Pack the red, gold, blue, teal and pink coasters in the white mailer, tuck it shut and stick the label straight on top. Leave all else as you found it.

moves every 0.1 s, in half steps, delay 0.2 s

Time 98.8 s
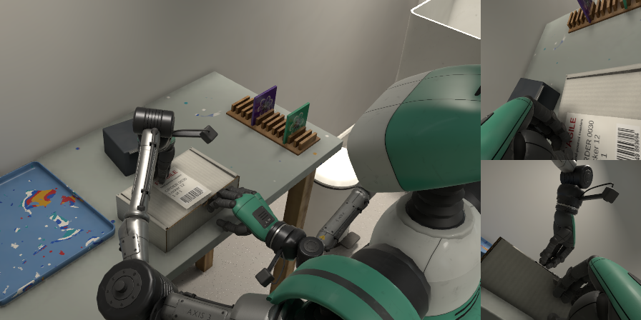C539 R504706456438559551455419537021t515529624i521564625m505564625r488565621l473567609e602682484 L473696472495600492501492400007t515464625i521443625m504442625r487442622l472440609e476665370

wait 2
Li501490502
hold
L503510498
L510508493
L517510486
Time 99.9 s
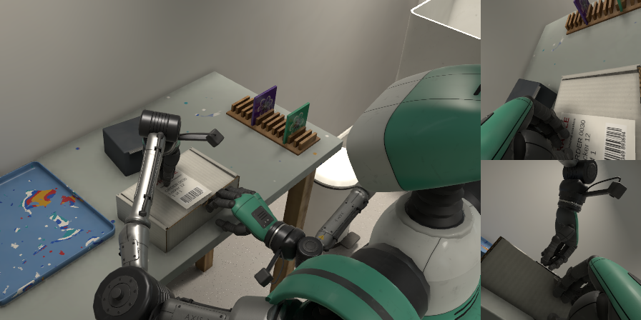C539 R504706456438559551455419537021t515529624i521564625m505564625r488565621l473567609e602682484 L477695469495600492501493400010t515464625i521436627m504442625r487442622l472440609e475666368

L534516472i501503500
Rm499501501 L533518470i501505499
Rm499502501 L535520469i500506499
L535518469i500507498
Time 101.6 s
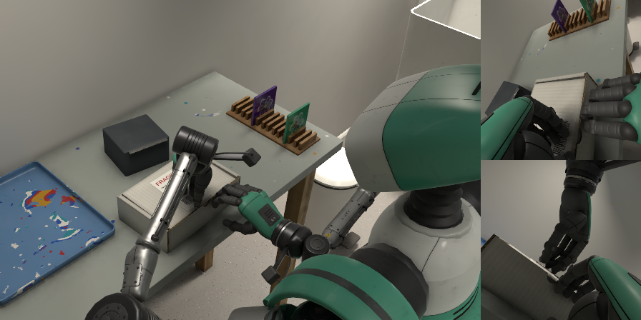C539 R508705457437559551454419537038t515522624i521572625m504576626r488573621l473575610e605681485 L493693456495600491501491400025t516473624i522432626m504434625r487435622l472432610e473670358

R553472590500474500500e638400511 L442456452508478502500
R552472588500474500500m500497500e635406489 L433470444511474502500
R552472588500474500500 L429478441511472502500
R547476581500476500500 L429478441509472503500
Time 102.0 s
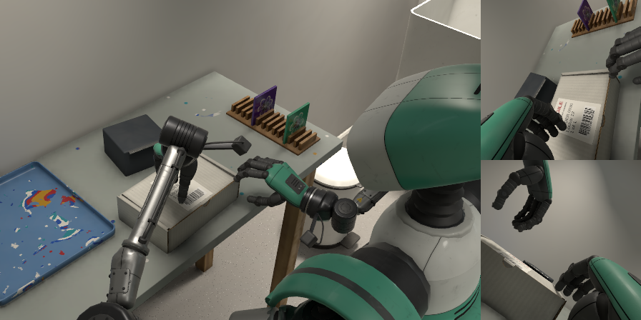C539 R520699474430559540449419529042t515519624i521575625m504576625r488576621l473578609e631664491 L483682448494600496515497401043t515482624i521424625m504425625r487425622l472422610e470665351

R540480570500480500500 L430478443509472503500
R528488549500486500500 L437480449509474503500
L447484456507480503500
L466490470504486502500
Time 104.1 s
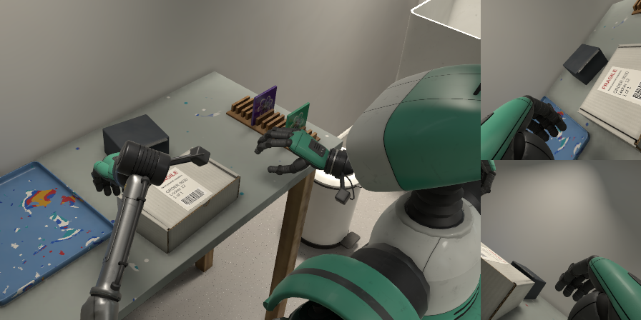C539 R530694491424559527445419519042t515519624i521575625m504575625r488576621l473578609e655648483 L462675431491599505543509410043t515482624i521425625m504425625r487425622l472422610e469663328

hold
hold
hold
hold
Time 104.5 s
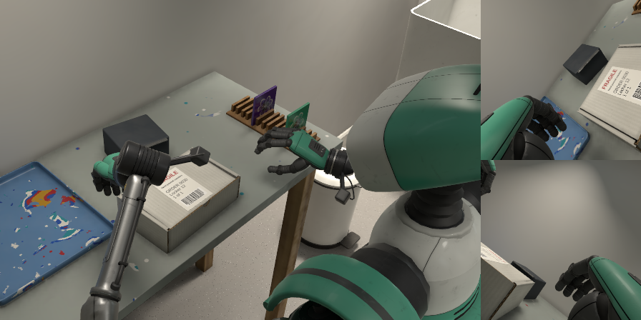C539 R530694491424559527445419519042t515519624i521575625m504575625r488576621l473578609e655648483 L462675431491599505543509410043t515482624i521425625m504425625r487425622l472422610e469663328

done
